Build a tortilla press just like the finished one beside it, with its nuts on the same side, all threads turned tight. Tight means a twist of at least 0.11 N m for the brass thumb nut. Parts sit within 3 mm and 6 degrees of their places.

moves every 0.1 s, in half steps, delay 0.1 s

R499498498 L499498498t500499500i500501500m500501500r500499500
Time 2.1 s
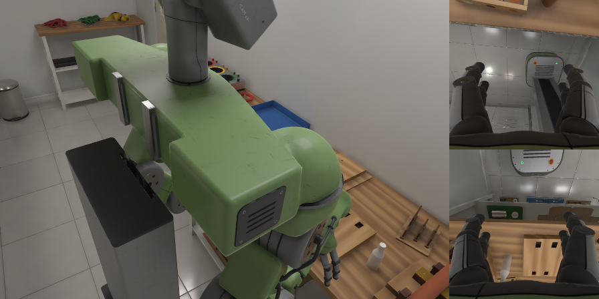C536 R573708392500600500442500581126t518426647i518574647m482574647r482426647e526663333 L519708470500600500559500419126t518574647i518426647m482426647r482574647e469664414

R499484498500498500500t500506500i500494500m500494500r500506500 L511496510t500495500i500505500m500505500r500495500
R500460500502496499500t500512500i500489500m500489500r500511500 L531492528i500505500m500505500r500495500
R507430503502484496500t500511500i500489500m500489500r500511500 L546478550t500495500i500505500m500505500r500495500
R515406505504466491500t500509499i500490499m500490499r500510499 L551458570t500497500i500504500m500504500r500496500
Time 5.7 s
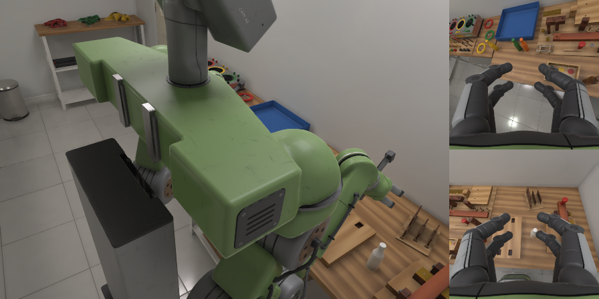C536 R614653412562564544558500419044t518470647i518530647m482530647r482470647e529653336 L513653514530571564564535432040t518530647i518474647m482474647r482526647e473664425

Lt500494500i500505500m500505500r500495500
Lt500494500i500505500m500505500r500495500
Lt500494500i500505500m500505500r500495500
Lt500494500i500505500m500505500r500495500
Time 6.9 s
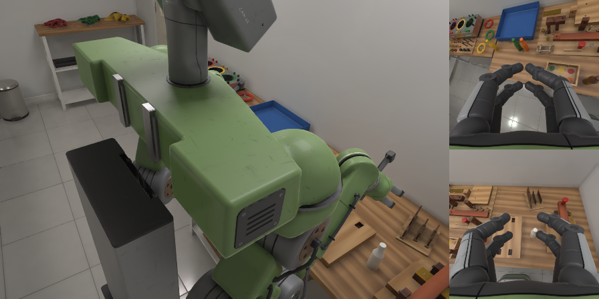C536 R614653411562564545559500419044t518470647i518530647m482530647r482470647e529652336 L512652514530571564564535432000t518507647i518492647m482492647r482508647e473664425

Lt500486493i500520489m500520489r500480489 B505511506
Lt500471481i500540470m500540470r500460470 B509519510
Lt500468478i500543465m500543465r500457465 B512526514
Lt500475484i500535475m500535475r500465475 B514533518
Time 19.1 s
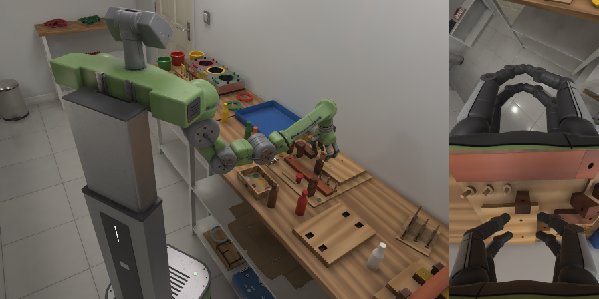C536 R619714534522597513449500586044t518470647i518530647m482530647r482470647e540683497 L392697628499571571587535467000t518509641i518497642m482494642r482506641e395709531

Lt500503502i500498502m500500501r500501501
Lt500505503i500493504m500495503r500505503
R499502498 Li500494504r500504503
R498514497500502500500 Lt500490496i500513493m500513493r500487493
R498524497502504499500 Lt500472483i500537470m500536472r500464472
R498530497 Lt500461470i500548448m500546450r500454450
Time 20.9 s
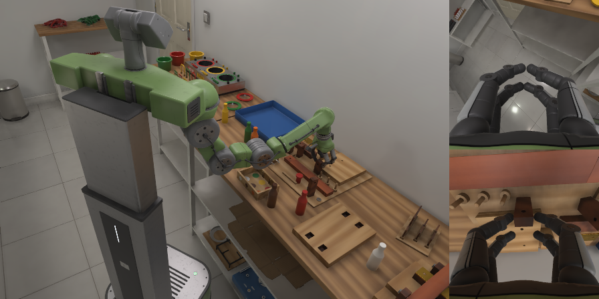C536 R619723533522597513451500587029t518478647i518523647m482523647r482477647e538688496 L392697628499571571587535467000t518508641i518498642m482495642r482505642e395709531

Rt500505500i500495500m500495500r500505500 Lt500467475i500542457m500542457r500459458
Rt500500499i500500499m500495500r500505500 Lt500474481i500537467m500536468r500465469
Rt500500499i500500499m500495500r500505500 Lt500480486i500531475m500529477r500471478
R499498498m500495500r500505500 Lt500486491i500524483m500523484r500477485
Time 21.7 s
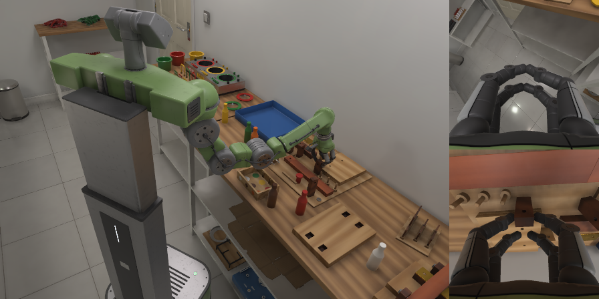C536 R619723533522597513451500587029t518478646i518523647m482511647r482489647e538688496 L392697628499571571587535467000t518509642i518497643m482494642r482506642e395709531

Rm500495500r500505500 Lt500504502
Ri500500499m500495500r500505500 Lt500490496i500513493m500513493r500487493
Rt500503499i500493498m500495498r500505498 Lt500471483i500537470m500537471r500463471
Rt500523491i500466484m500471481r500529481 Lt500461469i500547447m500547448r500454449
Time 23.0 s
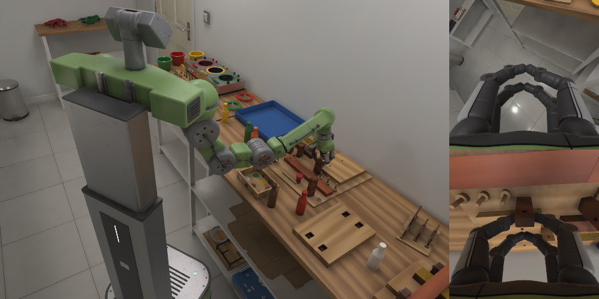C536 R619723533522597513451500587022t518482645i518520646m482504644r482496644e538688496 L392697628499571571587535467002t518512643i518494645m482492644r482508643e395709531

Lt500489495i500516491m500515491r500485491
Lt500470482i500538468m500538469r500462470
Lt500461469i500547448m500546449r500454450
Lt500468475i500541458m500541459r500459460
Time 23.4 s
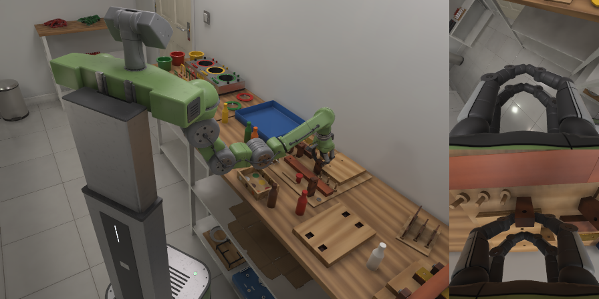C536 R619723533522597513451500587022t518482645i518520646m482504644r482496644e538688496 L392697628499571571587535467000t518506641i518498642m482495640r482504640e395709531

Lt500474481i500536468m500535470r500465470
Lt500480486i500530476m500529478r500472479
Lt500486491i500523484m500522485r500478486
Lt500493495i500515491m500515492r500486492
Lt500499499i500506497m500507498r500494498
Lt500504502i500497503m500498503r500503503
Lt500505503i500494504m500496504r500505504
Lt500504502m500497502
Lt500488494i500516490m500517490r500483491
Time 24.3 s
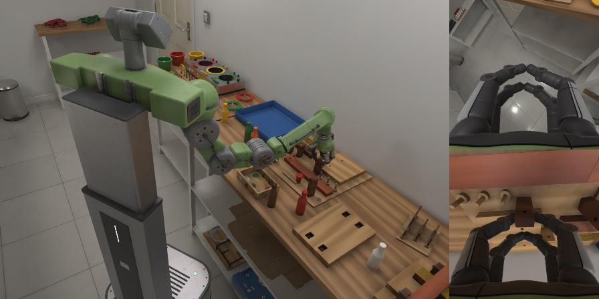C536 R619723533522597513451500587022t518482645i518520646m482504644r482496644e538688496 L392697628499571571587535467004t518513644i518493646m482491645r482509644e395709531

Lt500470481i500539467m500539468r500461469
Lt500463469i500546447m500547449r500453449
Lt500469476i500541458m500542459r500458458
Lt500475482i500535468m500536469r500464469
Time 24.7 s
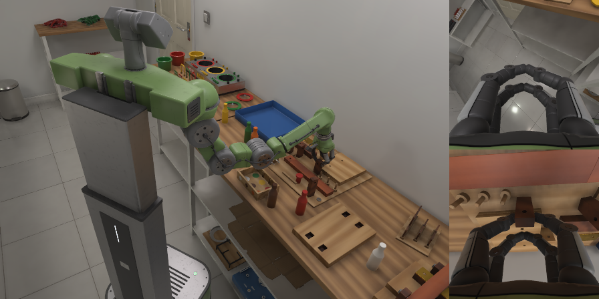C536 R619723533522597513451500587022t518482645i518520646m482504644r482496644e538688496 L392697628499571571587535467000t518506640i518498642m482496641r482504641e395709531

R497492499 Lt500482488i500529476m500529478r500470477
R498470497 Lt500487492i500522484m500522485r500477484
R498442489500506500500 Lt500493496i500515491m500515491r500485491
R502414468499518503500 Lt500499499i500506497m500507497r500493497
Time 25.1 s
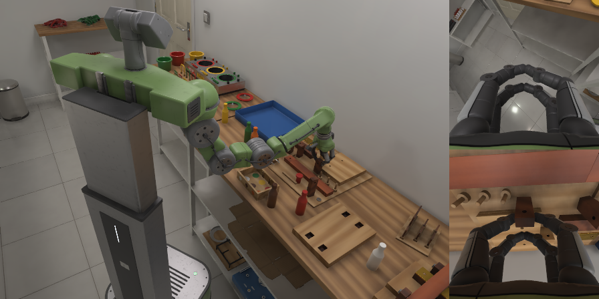C536 R619719533523597513452500587022t518482645i518520646m482504644r482496644e539685496 L392697628499571571587535467000t518507640i518497642m482495641r482505641e395709531

R506400443500532504500 Lt500505503i500497503m500498502r500502502
R511406417500548507500 Lt500506503i500494504m500495503r500504503
R514426399498560508500 Li500495503
R516446390499566505500 Lt500492497i500512494m500511494r500489494
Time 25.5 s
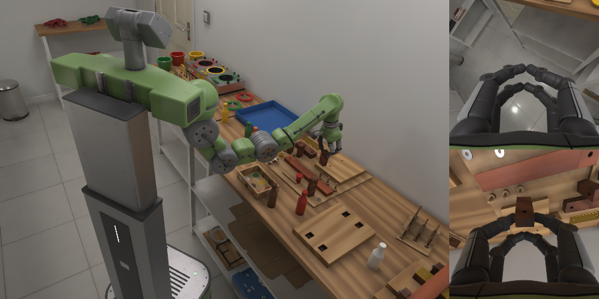C536 R621700519522597507477498597022t518482645i518520646m482504644r482496644e543674492 L392697628499571571587535467003t518512643i518493645m482492644r482508644e395709531

R515464389499568505500e513458464 Lt500473484i500536472m500535474r500466474e501502502
R515480389498568504500e510462462 Lt500462471i500547450m500546452r500455452e499504503
R515490389497568502500e511476463 Lt500467474i500542455m500542457r500458457
R515504389496568500500 Lt500473481i500537466m500536468r500464468
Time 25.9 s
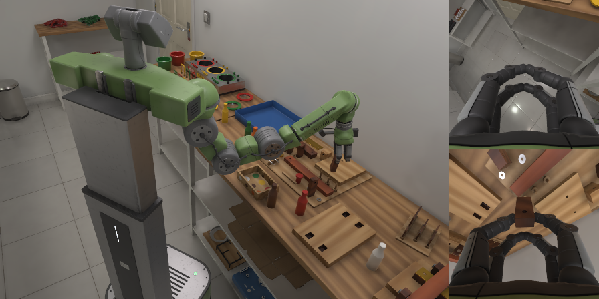C536 R625694493518598494533500594022t518482645i518520646m482504644r482496644e546667483 L392697628499570571587535467000t518506641i518498642m482496640r482504640e395709532

R515514389495566496500 Lt500479486i500531474m500530477r500470477e500494496
R514534391494566494500 Lt500485490i500525482m500523484r500476484
R513550397494562494500 Lt500491494i500517489m500516491r500484490
R510566419497548495500 Lt500498499i500508496m500508497r500491497
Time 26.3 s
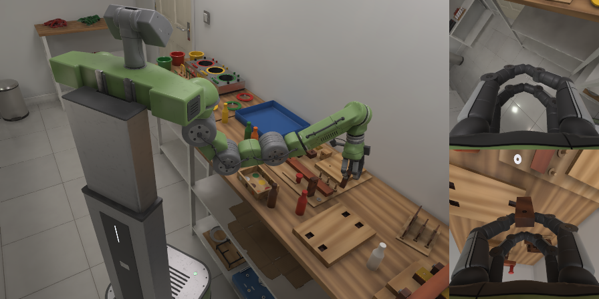C536 R628699472516597484570501572022t518482645i518520646m482504644r482496644e549672476 L392697628499571571587535467000t518507641i518497642m482495641r482505641e395709531

R506570443497534495500 Lt500503502i500499502m500500502r500500502
R502560468498520497500 Lt500506503i500494504m500495504r500505504
R500540488498508497500 Lr500504502
R496518498 Lt500492497i500511494m500510494r500489494
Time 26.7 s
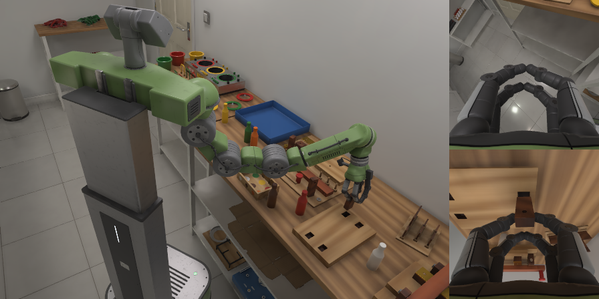C536 R630713461514597479584500555022t518482645i518520646m482504644r482496644e549680473 L392697628499571571587535467002t518512643i518494645m482492644r482508644e395709531

R496504500 Lt500473484i500535472m500535473r500465473
Lt500462470i500547448m500546451r500454451
Lt500467474i500542455m500542457r500458457
Lt500473480i500537466m500536468r500464468
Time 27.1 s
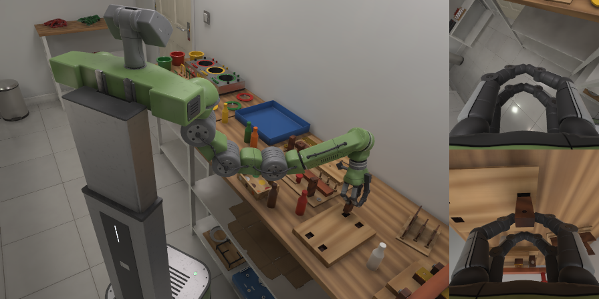C536 R630715461514597478584500554022t518482645i518520646m482504644r482496644e549681473 L392697628499571571587535467000t518506641i518498642m482495640r482504640e395709531

Lt500479486i500531474m500530477r500471477
Lt500485490i500524482m500524484r500477484
Lt500491495i500517490m500517491r500484491
Lt500498498i500508496m500508497r500492497
Lt500503502i500499502m500500502r500500502
Lt500506503i500494504m500495504r500505504
Lm500496502r500504502
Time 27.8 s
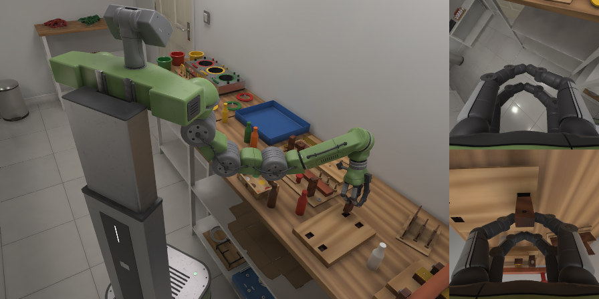C536 R630715461514597478584500555022t518482645i518520646m482504644r482496644e549681473 L392697628499571571587535467000t518511643i518495644m482493643r482507643e395709531

Lt500491496i500513493m500513493r500487493
Ri500443451 Lt500472482i500537469m500536471r500464471
Lt500461469i500547446m500546449r500454449
Lt500468475i500541457m500541459r500459459
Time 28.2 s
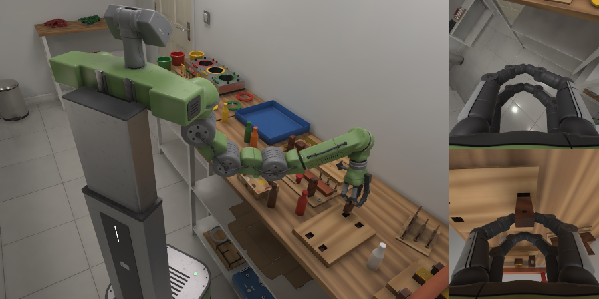C536 R630715461514597478584500555022t518482645i518520646m482504644r482496644e549681473 L392697628499571571587535467000t518506641i518498642m482496640r482504640e395709531

R497500499 Lt500474482i500536468m500535470r500465470
R497506499 Lt500480487i500530476m500528479r500472479
R495512499 Lt500486492i500523484m500522486r500478486
R495514499 Lt500492495i500515490m500515492r500485492
R497514499 Lt500499499i500506497m500507498r500493498
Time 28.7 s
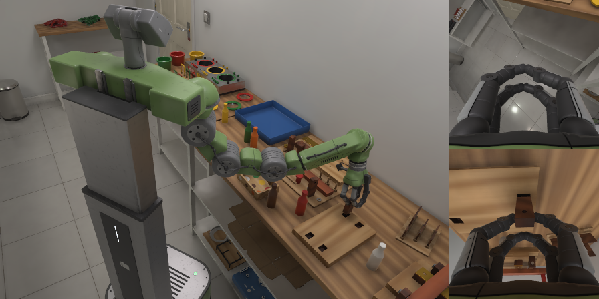C536 R630717461514597478584500555022t518482645i518520646m482504644r482496644e548683473 L392697628499571571587535467000t518507641i518497643m482495641r482505641e395709531

R497512499 Lt500505502i500497502m500498503r500502503
R497510499 Lt500506503i500494503m500495503r500505503
R497514499 Li500495503
R497518499501500497500 Lt500489495i500516491m500517491r500483491
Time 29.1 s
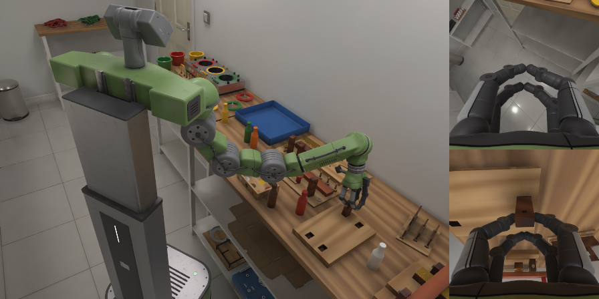C536 R630720461514597478584500555022t518482645i518520646m482504644r482496644e548685473 L392697628499571571587535467004t518513644i518493645m482491644r482509644e395709531

R496522500 Lt500470481i500539468m500539469r500461469
R497516499 Lt500461470i500547448m500547450r500453450
R497508499 Lt500468476i500541458m500542458r500458458
Lt500474482i500536468m500536469r500464469
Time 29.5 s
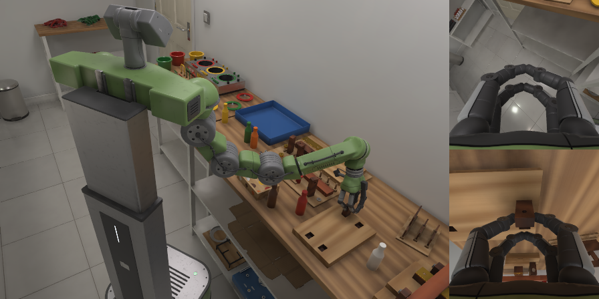C536 R630724461515596479584499554022t518482645i518520646m482504644r482496644e547687473 L392697628499571571587535467000t518506641i518498642m482496641r482504641e395709531

Lt500480487i500530476m500530477r500471478
Lt500486491i500523484m500523484r500478485
Lt500493495i500515491m500515491r500485491
Lt500499499i500507497m500507497r500493497
Lt500505502i500497502m500498502r500502502
Lt500506502i500494503m500496503r500505503
Lt500504502
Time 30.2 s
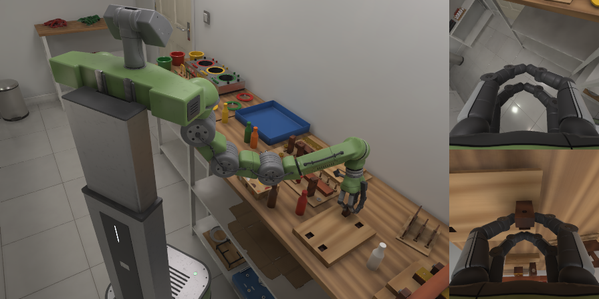C536 R630724461515596479584499555022t518482645i518520646m482504644r482496644e547687473 L392697628499571571587535467001t518512643i518495644m482492643r482507643e395709531

Lt500487494i500518489m500518489r500482489
Lt500469480i500540466m500539467r500461467
Lt500463470i500546449m500545450r500454450
Lt500469476i500540460m500540460r500460461
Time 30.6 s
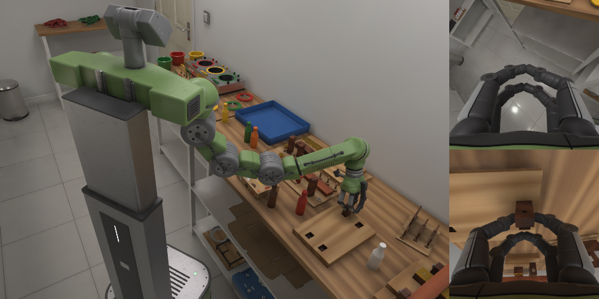C536 R630724461515596479584499555022t518482645i518520646m482504644r482496644e547687473 L392697628499571571587535467000t518507640i518498642m482495641r482505640e395709531

Lt500476482i500535469m500534470r500466471
Lt500482488i500528478m500528480r500472480
Lt500488492i500521485m500521486r500479486
Rt500525488i500461479m500466476r500534476 Lt500493496i500513492m500514493r500486493
Rt500502499i500495499m500496498r500504498 Lt500499500i500505499m500506499r500494499
Rt500499500i500500501m500501500r500499500 Lt500505503i500496504m500497503r500503504
Rt500499500i500501500 Lt500505503i500494504m500496503r500504503
Rt500499500i500501500m500501500r500499500
Rt500498499i500501499m500501499r500499499 Lt500486493i500519488m500519488r500481488
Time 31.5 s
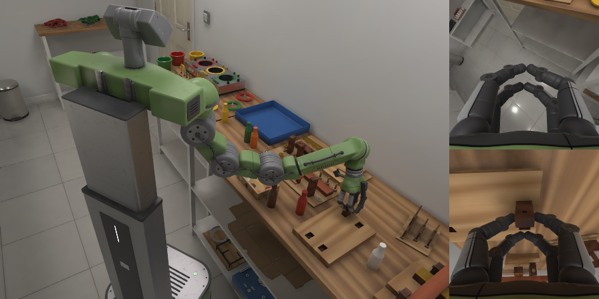C536 R630724461515597479584499555028t518479645i518523647m482507645r482493645e547687473 L392697628499571571587535467004t518513644i518493646m482491644r482508644e395709531

Rt500491500i500507499m500511500r500489500 Lt500469480i500540465m500540467r500460467
Rt500490501i500509500m500518501r500482501 Lt500463470i500546448m500546450r500454450
Rt500493502i500506501m500517502r500483502 Lt500470476i500540459m500541460r500459460
Rt500499501i500501500m500511501r500489501 Lt500476482i500535469m500536470r500465470
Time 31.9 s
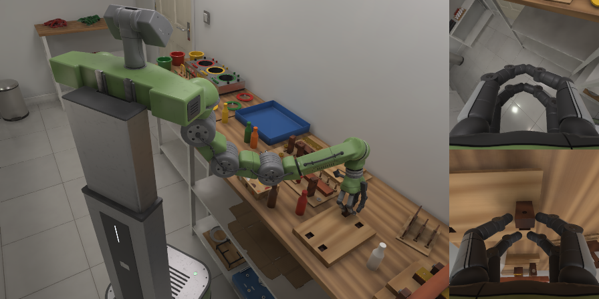C536 R630724461515596479584499555045t518470646i518531646m482522646r482478646e547687473 L392697628499571571587535467000t518506640i518498642m482495641r482504640e395709531

Rt500502500i500497500 Lt500482488i500529477m500529478r500472479
Rt500503500i500496500 Lt500488492i500522485m500522485r500479486
Rm500501500r500499500 Lt500494496i500514492m500515492r500486492
Lt500499500i500505498m500506498r500494498
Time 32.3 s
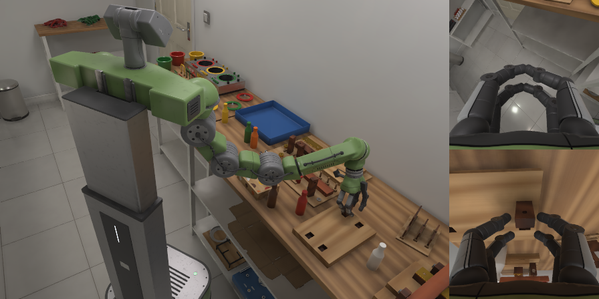C536 R630724461515596479584499555040t518472646i518528646m482526646r482474646e547687473 L392697628499571571587535467000t518507641i518498642m482495641r482505641e395709531

Lt500505503i500496503m500497503r500503503
Lt500505503i500494504m500496503r500505503
hold
Lt500485492i500521487m500522487r500479487
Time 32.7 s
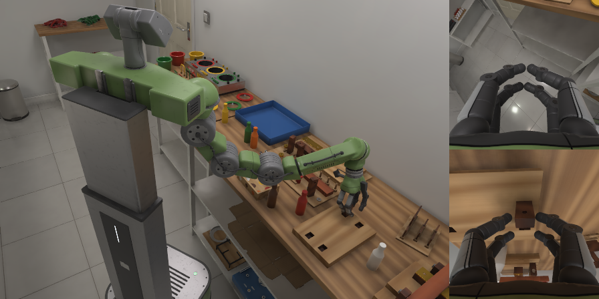C536 R630724461515596479584499555038t518473646i518527646m482526646r482474646e547687473 L392697628499571571587535467004t518513644i518493646m482491644r482509644e395709531

Lt500468478i500542462m500542464r500458465
Lt500463470i500545448m500546450r500454451
Lt500470477i500539460m500541460r500459461
Lt500476483i500534469m500535470r500465471
Lt500483488i500528477m500528478r500472479
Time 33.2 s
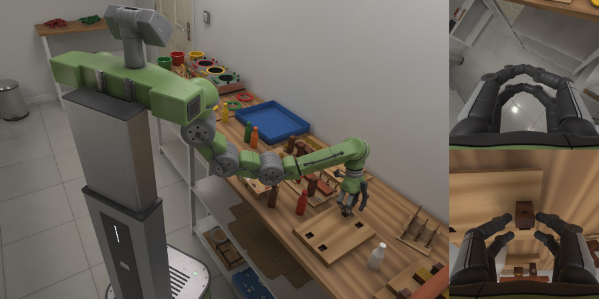C536 R630724461515596479584499555038t518473646i518527646m482526646r482474646e547687473 L392697628499571571587535467000t518507640i518497642m482494641r482505641e395709531

Lt500489493i500521485m500521485r500479486
Lt500495497i500513492m500514492r500487493
Lt500500501i500504498m500506498r500495498
Lt500506503i500495504m500497503r500504503
Li500494504m500496503r500505503
Lt500504502
Lt500484492i500522486m500522486r500478487
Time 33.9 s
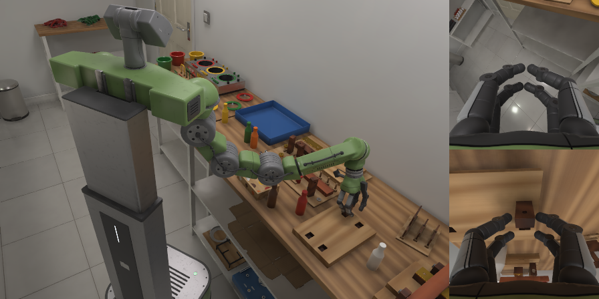C536 R630724461515596479584499555038t518473646i518527646m482526646r482474646e547687473 L392697628499571571587535467005t518513643i518492646m482491644r482509644e395709531

Lt500468479i500542462m500542464r500458465
Lt500463470i500546448m500546450r500454450
Lt500470478i500540460m500541461r500459461
Lt500477483i500534469m500535470r500466471
Lt500483489i500528478m500529479r500472480
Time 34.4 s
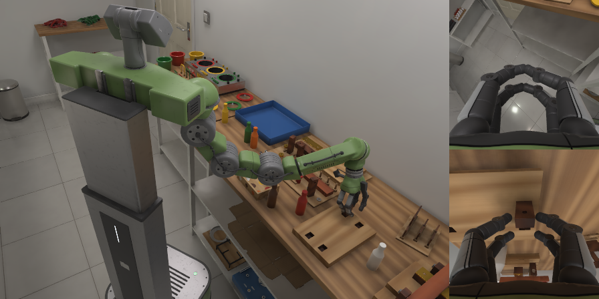C536 R630724461515596479584499555038t518473646i518527646m482526646r482474646e547687473 L392697628499571571587535467000t518508640i518497642m482495642r482505641e395709531

Lt500489493i500521486m500521486r500480487
Lt500495497i500513492m500514492r500487493
Lt500501500i500505498m500505498r500495498
Lt500506503i500495503m500496503r500504503
Lt500506503i500494504m500496503r500505503
R497492499 Lt500504502i500495503
R497472499 Lt500489496i500515492m500515492r500485492
R495452508t500497500i500503500m500504500r500496500 Lt500471483i500538469m500538471r500462471
